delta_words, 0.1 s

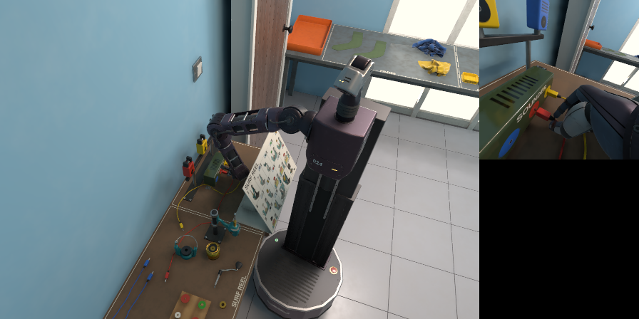R -27 1336 1104, -43 89 14, 33 1 94, 1, tips 13 30 104, 14 49 105, 5 36 63, -8 34 55, -18 33 51. Base. Camera 1373, 1 74 67, 100 -2 0

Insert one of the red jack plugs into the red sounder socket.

R left 5 away 1 open 1t500500500i499500500m500500500l500500500
